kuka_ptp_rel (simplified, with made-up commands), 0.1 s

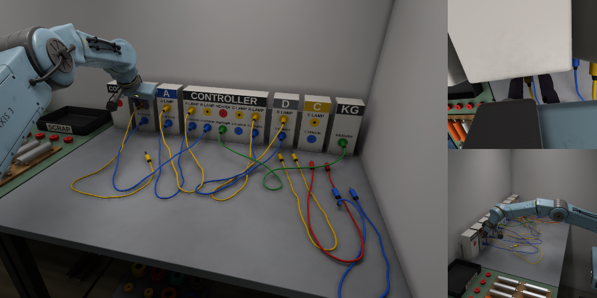R joints -20 65 -17 41 1 53 -4, 838 190 928, 49 6 -87, 0 -100 -7, 21. Torso joints 493. Base. Camera 38 -300 1238, 86 21 -47, 25 -97 1

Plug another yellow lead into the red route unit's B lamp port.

PTP_REL {A1 -0.41, A2 -1.59, A3 0.03, A4 2.22, A5 0.08, A6 -0.73, A7 0.06}
GRIP(26.7)
